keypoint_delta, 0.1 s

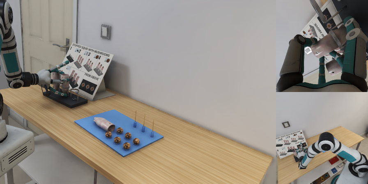R -372 424 1285, 75 9 66, -66 2 75, 51, tips 0 -35 147, 89 -29 145, 19 26 146, -19 26 146, -99 -32 141. Base. Camera 1372, 4 34 94, 99 -11 0

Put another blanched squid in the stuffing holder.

R490490489505501493498501503t500498500i502500499m502502500r497502500l499500500 B500500500
